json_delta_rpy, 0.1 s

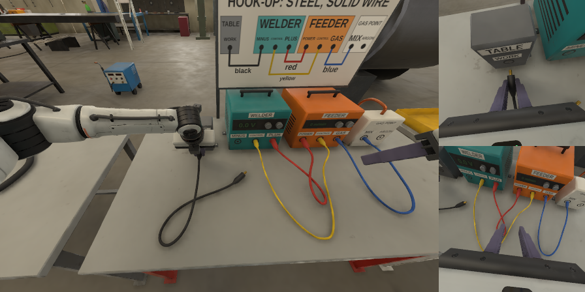R 392 -398 231, 47 7 -88, 15 -99 0, 39. L 565 83 64, 42 2 -91, 4 -100 0, 20. Base. Head 0 45. Camera 152 0 512, 71 0 -70, 0 -100 0

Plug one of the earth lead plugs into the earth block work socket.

{"left": {"position": {"x": 6.8, "y": 0.0, "z": 0.9}, "rotation": {"roll": 0.0, "pitch": -0.6, "yaw": 0.0}, "grip": 0.00}}
